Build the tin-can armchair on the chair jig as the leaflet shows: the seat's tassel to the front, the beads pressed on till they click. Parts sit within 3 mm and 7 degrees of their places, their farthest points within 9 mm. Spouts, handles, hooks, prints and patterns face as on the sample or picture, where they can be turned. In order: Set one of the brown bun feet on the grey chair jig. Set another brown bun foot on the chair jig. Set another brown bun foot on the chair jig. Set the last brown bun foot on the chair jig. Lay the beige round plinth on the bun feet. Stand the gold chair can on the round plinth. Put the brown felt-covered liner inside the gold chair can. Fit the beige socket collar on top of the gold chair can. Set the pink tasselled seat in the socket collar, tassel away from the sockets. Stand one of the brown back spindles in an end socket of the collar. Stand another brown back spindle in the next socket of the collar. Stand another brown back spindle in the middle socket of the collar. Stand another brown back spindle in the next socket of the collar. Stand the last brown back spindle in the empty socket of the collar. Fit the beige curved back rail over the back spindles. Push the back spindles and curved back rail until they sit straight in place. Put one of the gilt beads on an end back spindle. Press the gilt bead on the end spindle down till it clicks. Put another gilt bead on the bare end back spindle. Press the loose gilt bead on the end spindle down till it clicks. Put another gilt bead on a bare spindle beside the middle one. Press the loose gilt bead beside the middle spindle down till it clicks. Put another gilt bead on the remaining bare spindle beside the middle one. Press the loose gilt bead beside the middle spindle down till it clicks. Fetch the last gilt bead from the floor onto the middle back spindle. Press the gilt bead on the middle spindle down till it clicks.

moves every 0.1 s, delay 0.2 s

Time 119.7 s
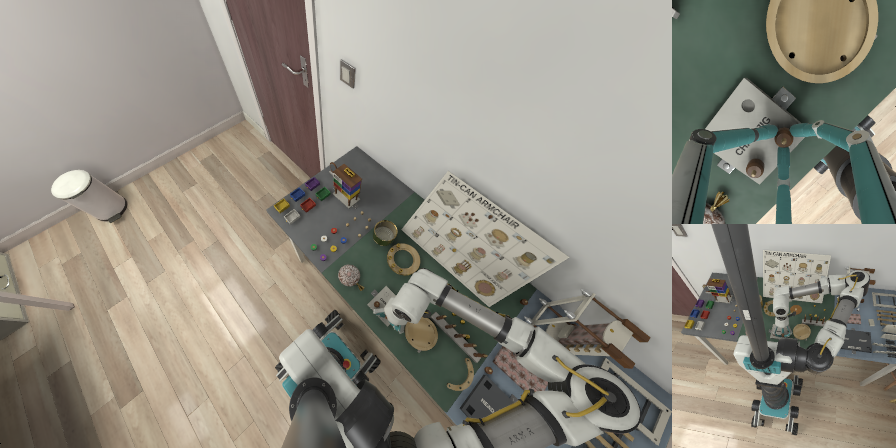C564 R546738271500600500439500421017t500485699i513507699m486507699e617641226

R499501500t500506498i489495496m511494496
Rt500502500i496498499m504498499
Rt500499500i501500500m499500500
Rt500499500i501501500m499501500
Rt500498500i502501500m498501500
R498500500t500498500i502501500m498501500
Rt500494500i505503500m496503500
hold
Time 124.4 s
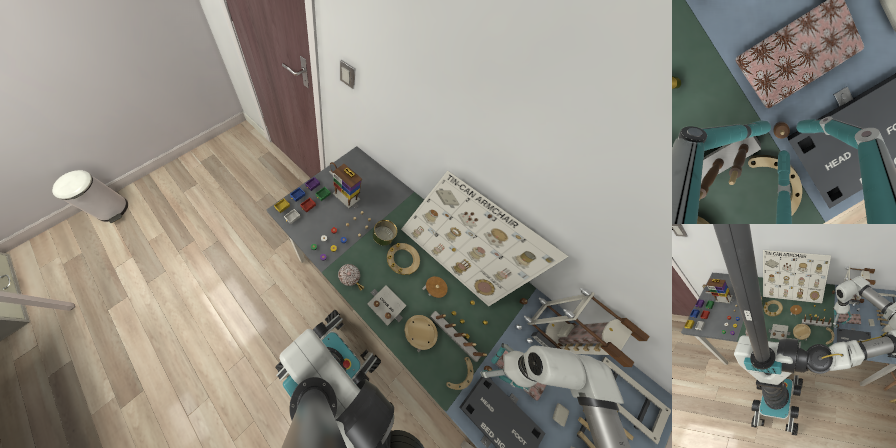C564 R626734230509599490469493405036t500475699i522512699m479512699e612649150

R499513500
R498507500
hold
hold
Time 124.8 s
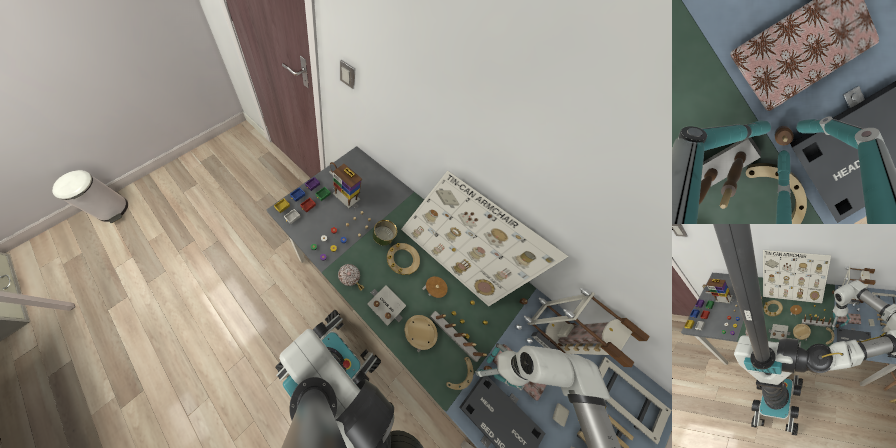C564 R626740230509599489469493405036t500475699i522512699m479512699e613650150

Rt500502500i497499500m502499500
Rt500507500i493496500m507496500
Rt500501500i498500500m502499500
Rt500505499i493496498m507496498
Rt500501500i498499500m502499500
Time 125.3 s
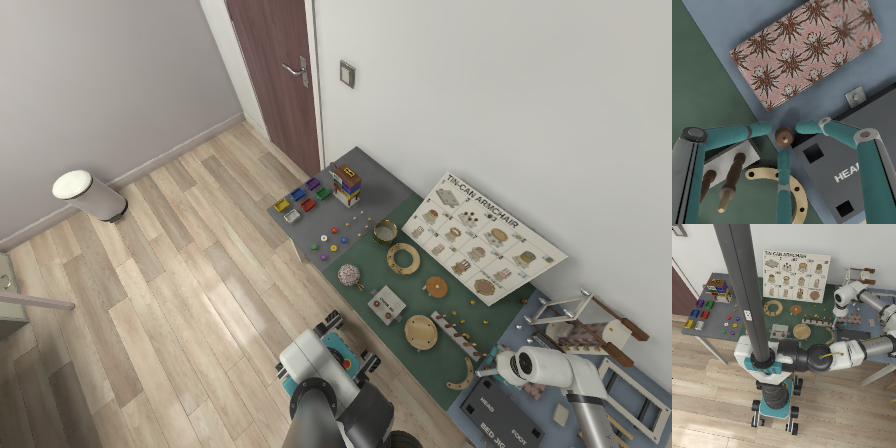C564 R626740230509599490469493405031t500478699i519511699m481511699e613651150

Rt500504500i497498500m503498500
Rt500503501i498499501m502499501
hold
Rt500501500i499499500m501499500
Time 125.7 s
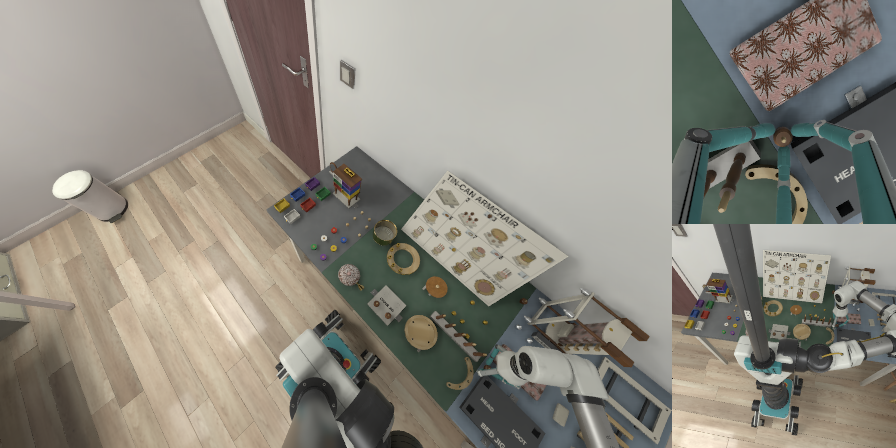C564 R626740230509599490469493405022t500481699i514508699m485509699e613651150

Rt500504498i494496497m506496497
Rt500508496i489493495m511493495
Rt500510497i487492495m513492495
Rt500510497i488493496
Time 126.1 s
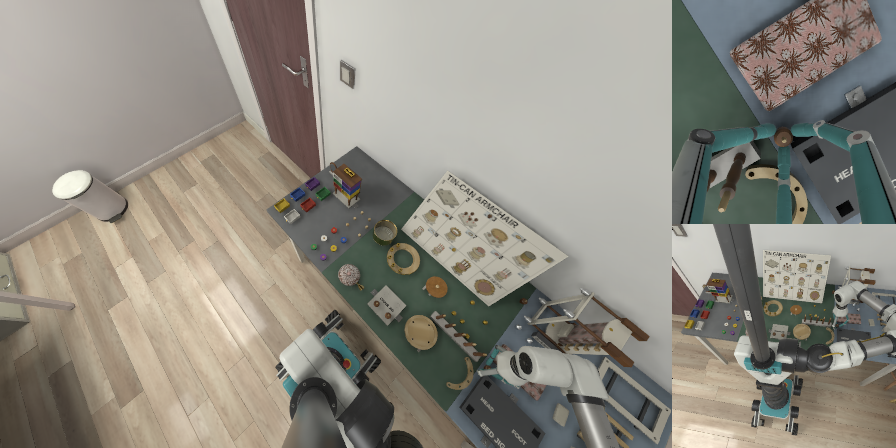C564 R626740230509599490469493405020t500482699i514508699m486508699e613650150

hold
hold
R499491500
R499481501
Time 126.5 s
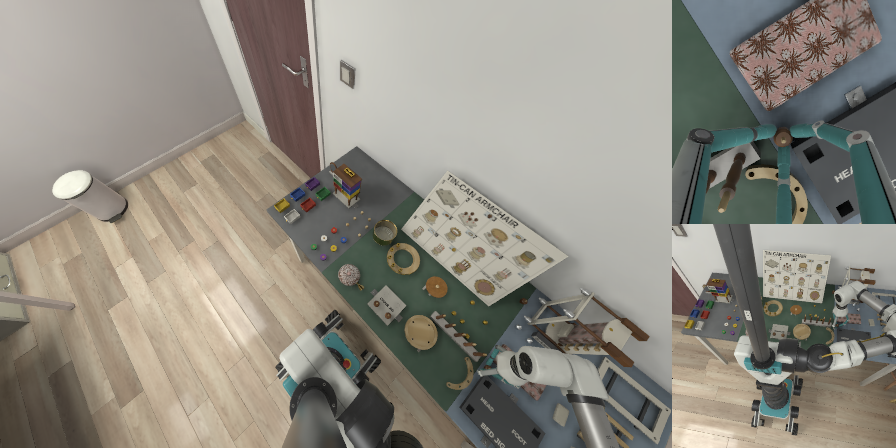C564 R626740230509599490469493405018t500483699i513507699m487507699e613651150

R498465501
R495453501e497488495
R490445503
R483443506
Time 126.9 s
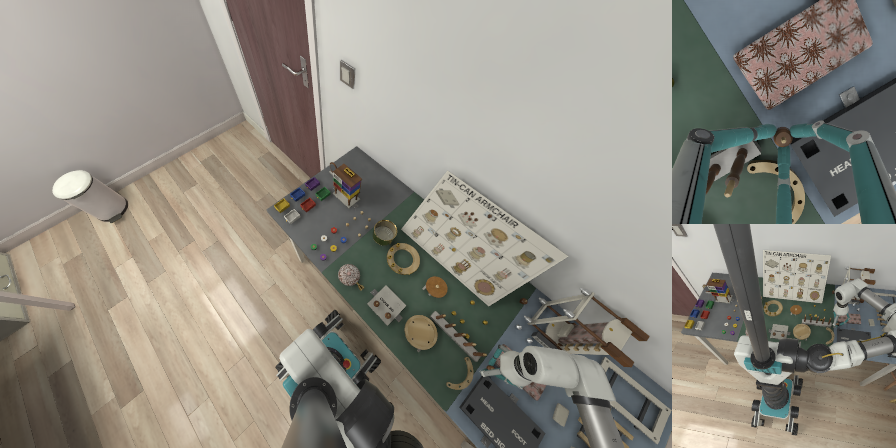C564 R626735230509599490469493405018t500483699i513507699m487507699e612650150

R470456512
R457472518
R446489522e509486525
R442499526
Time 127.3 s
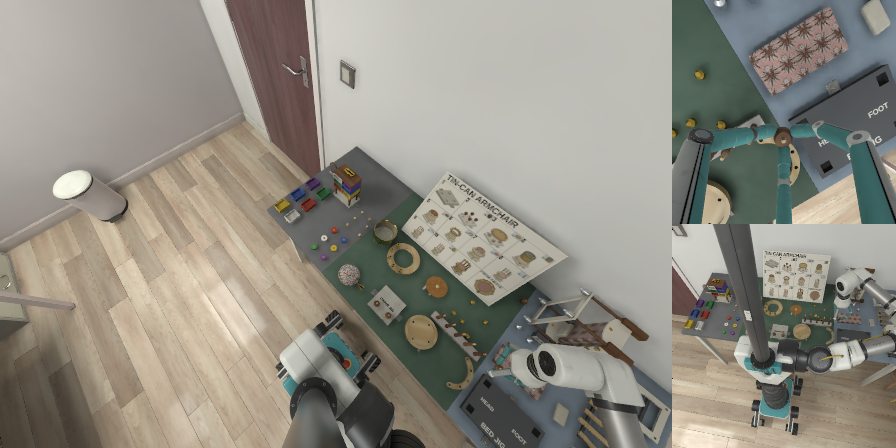C564 R621717232509599490469494405018t500483699i513507699m487507699e613644151

R441506528
R442508531
R443509533
R444508535e510488559
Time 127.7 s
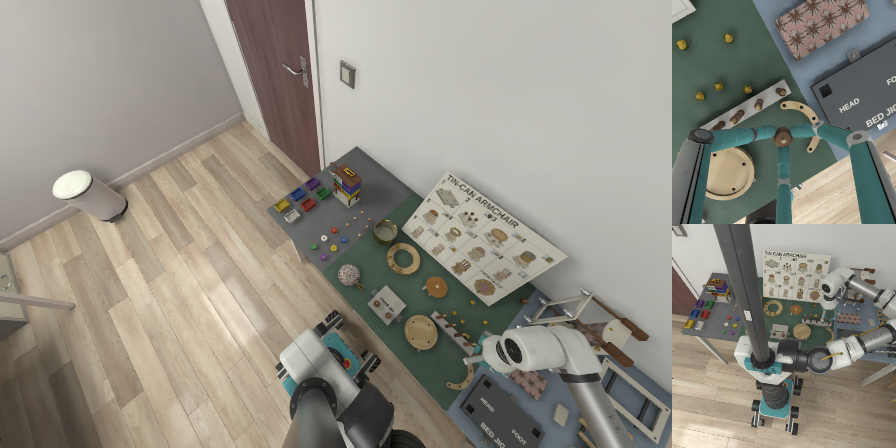C564 R603715241510599490469493405017t500483699i513507699m487507699e617639163

R446508537
R447508539
R449509542
R451509543e493496572
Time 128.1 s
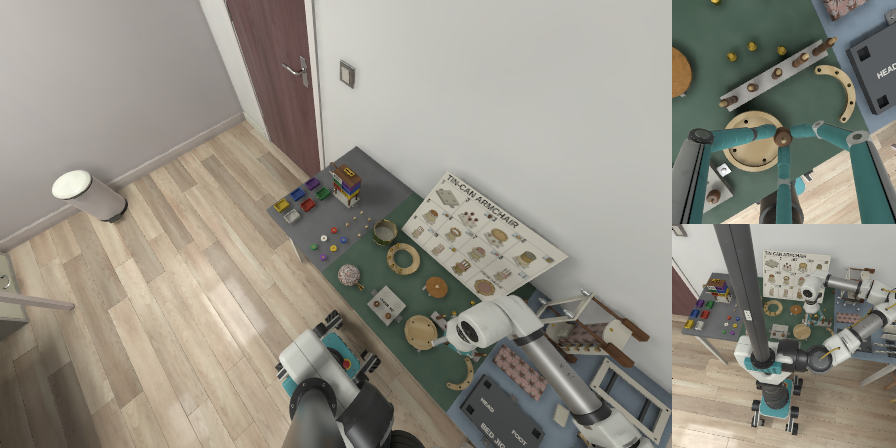C564 R583718252510599489469493405017t500483699i513507699m487507699e621634185

R453508545
R454508547
R456508549
R459509549
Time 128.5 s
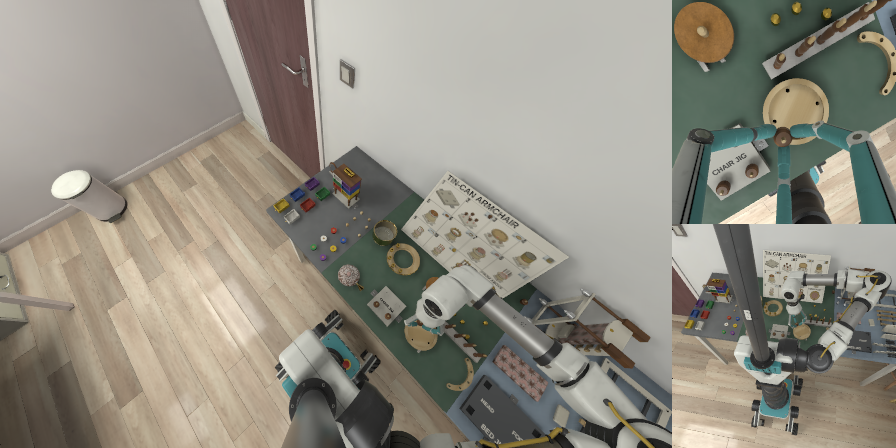C564 R566721267509599489469492405017t500483699i513507699m487507699e619631212

R463510546
R468512541e478507545
R478513529
R487513517
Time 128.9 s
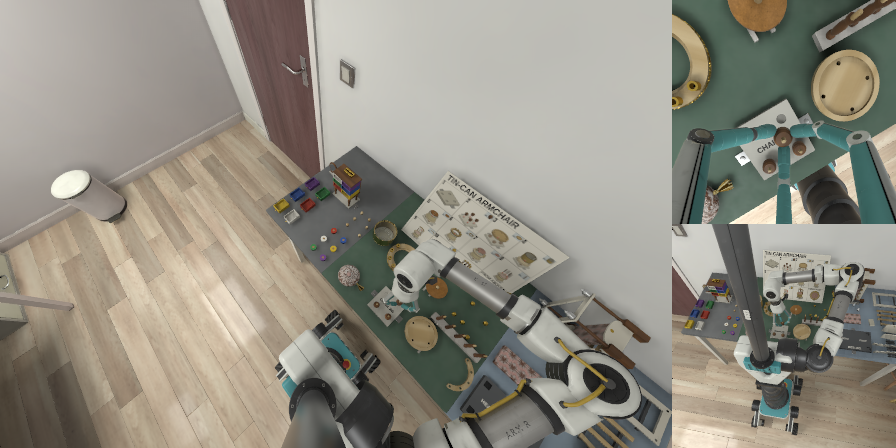C564 R552724283509599489469492405017t500483699i513507699m487507699e611633235

R494509506
hold
R499500500
hold
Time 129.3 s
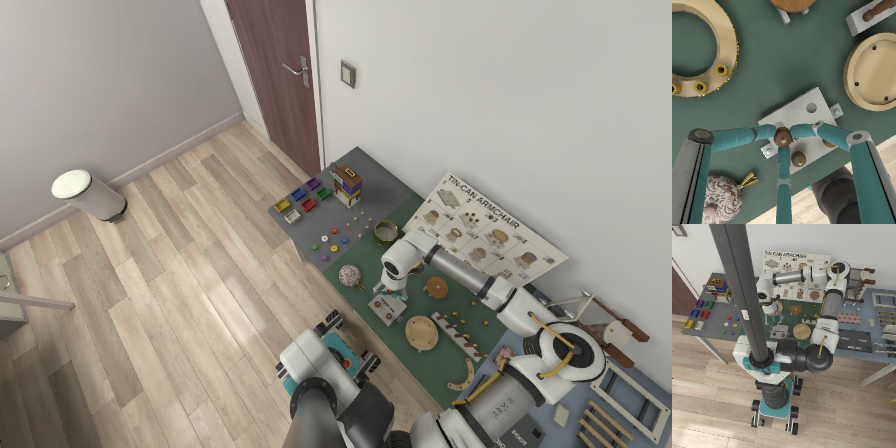C564 R548730292509599489469492405017t500483699i513507699m487507699e607636245

Rm511492495
R499500500
R498505500
R498511499
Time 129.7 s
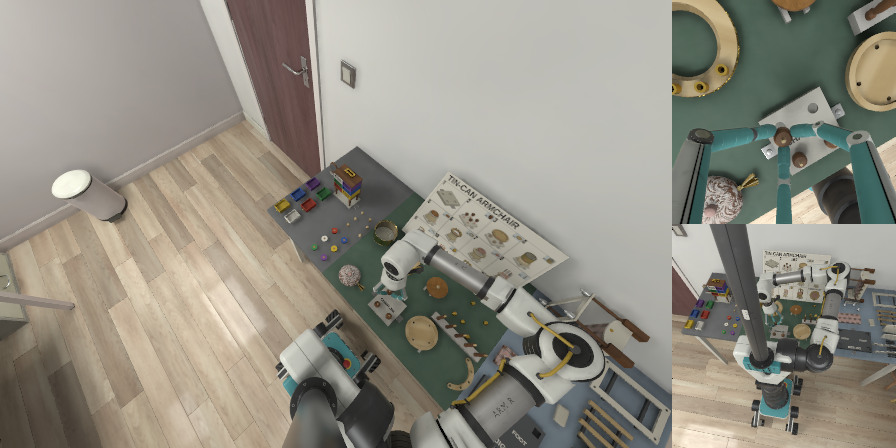C564 R547730292509599490469493405017t500483699i513507699m487507699e607636244

R498514499
R498514499
R498511500
R498508500
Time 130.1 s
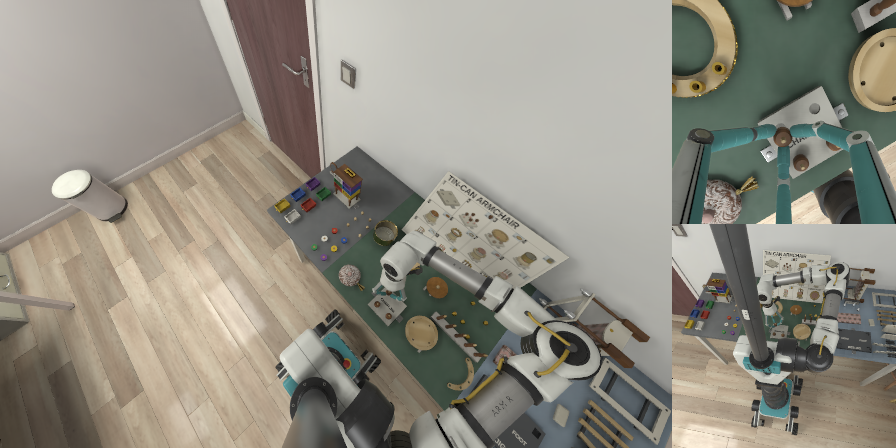C564 R547733292509599490469493405017t500483699i512507699m487507698e607638245

R499506501
R499504500
R499504500
R499503500
